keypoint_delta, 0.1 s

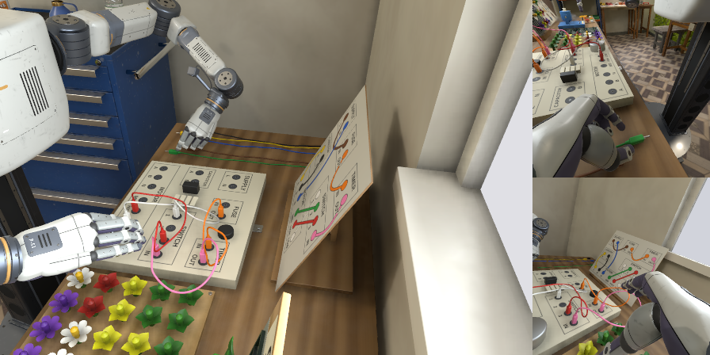R -251 474 449, 23 83 52, 83 -44 34, 96, tips 15 -12 123, 21 106 124, 4 106 125, -13 107 122, -28 104 102. L -234 624 1000, -57 82 8, 15 0 99, 14, tips 15 -27 124, 15 -67 126, 6 -44 74, -10 -40 66, -22 -40 60. Base. Camera 661, 1 60 80, 100 -2 0

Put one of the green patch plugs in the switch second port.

R500500500t500500500i500500500r500500500 L495518500484488504484488504t500501500i500500500m500500500r500500500l500500500 B500500500
